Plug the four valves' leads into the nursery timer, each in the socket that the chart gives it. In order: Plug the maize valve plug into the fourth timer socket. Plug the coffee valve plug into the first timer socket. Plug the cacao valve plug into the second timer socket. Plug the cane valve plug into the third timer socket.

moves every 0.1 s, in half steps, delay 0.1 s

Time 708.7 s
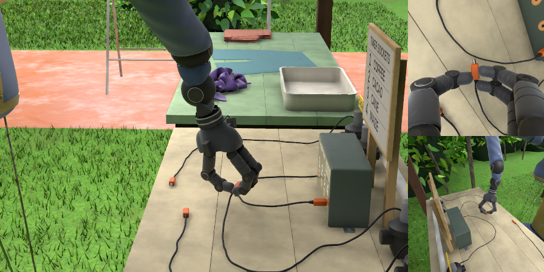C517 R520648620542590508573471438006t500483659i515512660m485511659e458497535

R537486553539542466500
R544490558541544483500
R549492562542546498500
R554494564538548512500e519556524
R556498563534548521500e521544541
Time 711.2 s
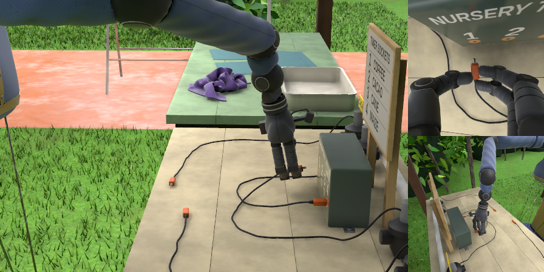C517 R554650650521597513484517403006t500483659i515512660m485511659e470529562

R517502502502500526500t500514492m500490495
R517502502501500520500
R514500501500500513500t500513493
R513498500
R512498501
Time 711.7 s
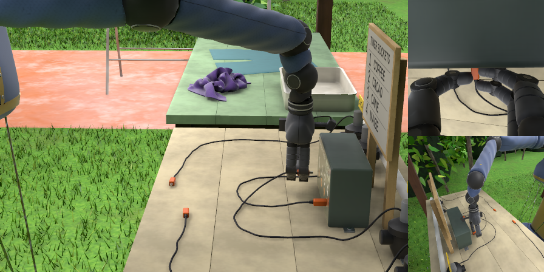C517 R558651650502599516482516403006t500483659i515512660m485511660e472532575

R512498501
R512498501
R512498501
R512498501
R513496500t500514492
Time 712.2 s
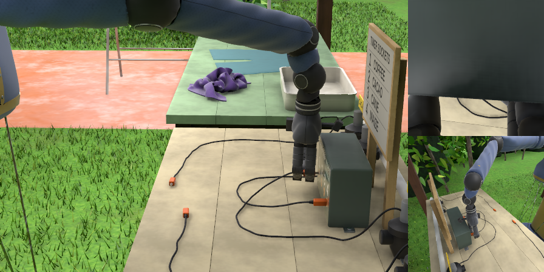C517 R562651650501599515481515403006t500484659i515513661m485511660e472533579

R514496501t500515491i500486493m500489494
R516498501t500517490i500484492m500487493
R515498499t500518489i500483491
hold
hold
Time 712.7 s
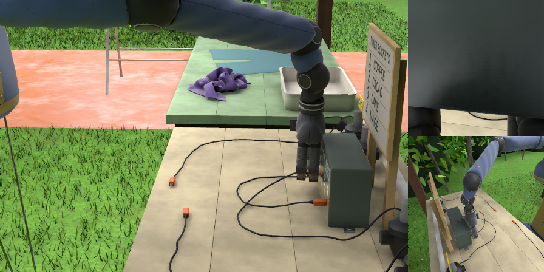C517 R564651650502599515482515403005t500484659i515513661m485511660e472533582

R500498500
R494498501
hold
hold
R499496503
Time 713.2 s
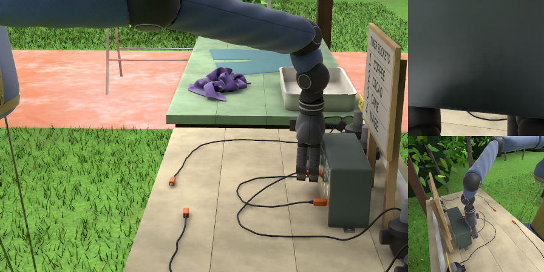C517 R564651650502599515482515403005t500484659i515513661m485511660e472533580

R503498501t500513492i500488493m500491495
R503498501t500504497i500497497m500500499
Rt500498499i500504499m500506500
Rt500497499i500504499m500507500
Rt500497500i500504499m500506501
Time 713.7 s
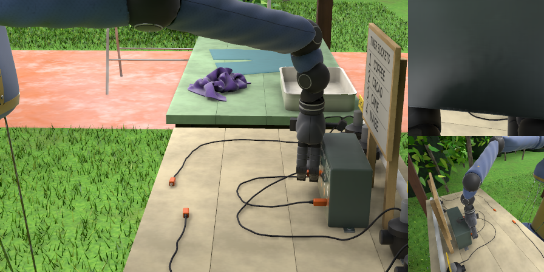C517 R564651650502599515482515403010t500483658i515516660m485514659e472533581

Ri500502500m500503501
Rm500500501
R496496500t500501500m500499500
R495496498t500501500i500499500
hold
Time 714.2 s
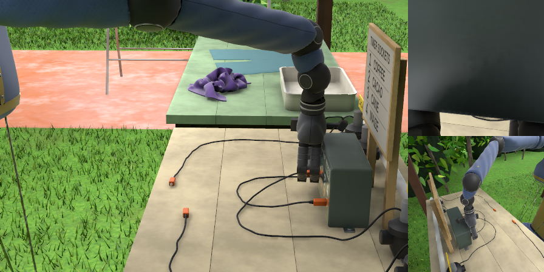C517 R564651650502599515482515403014t500481659i515518660m485518660e472533581

hold
hold
R492486502t500490501i500509500m500508500
R483474502t500485500i500512500m500512500
R464462505500502496500t500489500m500510500
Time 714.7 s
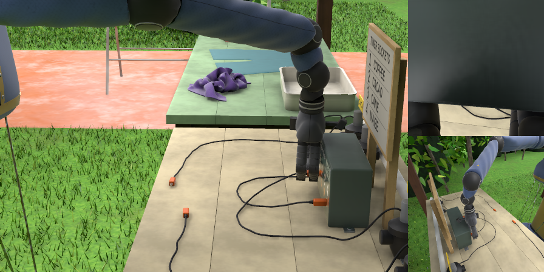C517 R563649649502599515481515403029t500473659i515524660m485524660e472531579

R445458507502506490500t500497499
R436462507503514480500e486500388
R436472507505520470500e480520381
R437482509507526467500
R436484511511530465500
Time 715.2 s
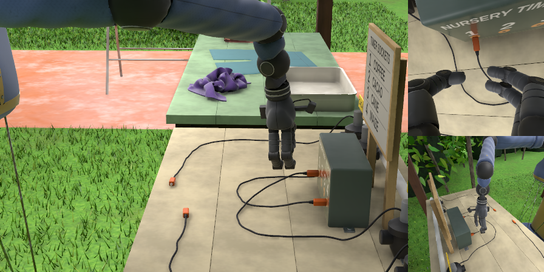C517 R548640651525596516472523407037t500469658i515529660m485529660e468529551

R430492512515532465500
R427492511522534466500
R422496512528538472500
R418500512533540476500
R414502514535542488500
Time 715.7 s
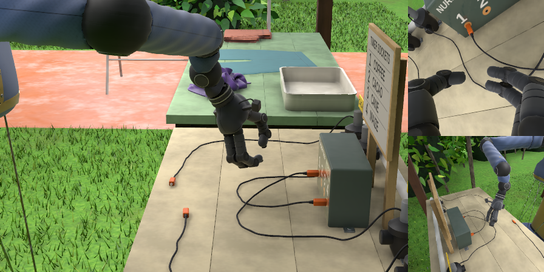C517 R529638654556580520453551428037t500470658i515529660m485529660e461539532

R410506514536544504500
R411508515534544518500
R415510518530544532500e501532511
R421510517521544541500e517492532
R423512516514544547500e523480547
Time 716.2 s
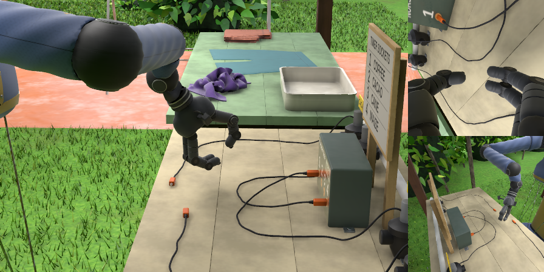C517 R506641657550584522422555469037t500470658i515529660m485529660e461548532

R427514516507544551500e527452560
R427520516500544552500e532422569
R431520514495544550500e532396587
R432524513489542549500
R440528511487536543500
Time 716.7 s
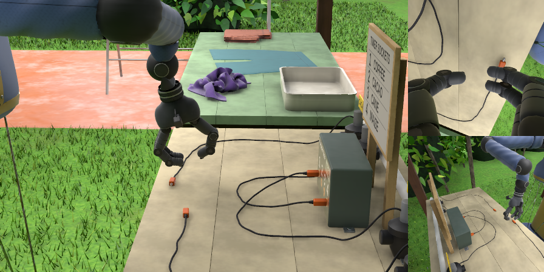C517 R487646660518598509402517507037t500470658i515529660m485529660e467532549

R449530511485530535500e518452581
R463528508488520524500e513436572
R479520507493508513500e506478537
R486516503497502506500e503512510
hold
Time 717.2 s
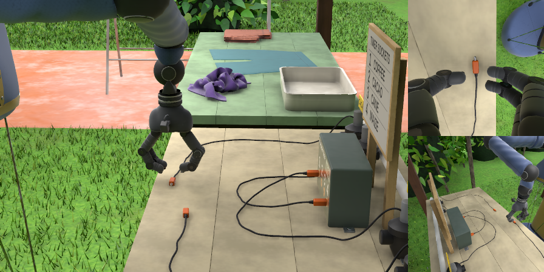C517 R478653661501600500402501521037t500470658i515529660m485529660e470526562

hold
hold
hold
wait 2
R500500504
hold
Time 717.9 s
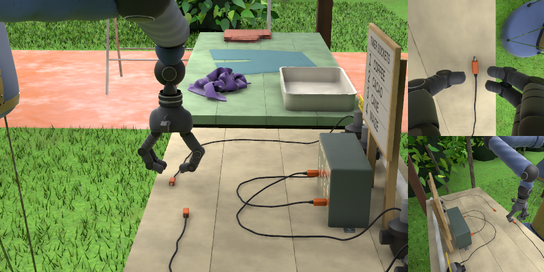C517 R478653661500600500402500521037t500470658i515529660m485529660e470526562

hold
hold
R497514504t500505500i500495500m500495500
R497528504
R499532503t500505500i500495500m500495500
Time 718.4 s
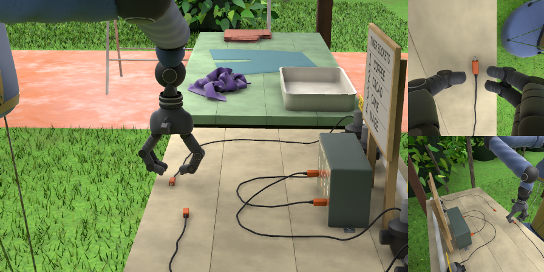C517 R478656662500600500402500521030t500473658i515526660m485526660e470528563

R500526500i500495500m500495500
R498518501t500502500i500495500m500495500
R499512503t500502500i500495500m500495500
R499506503t500503500i500495500m500495500
Rt500504500i500495500m500495500
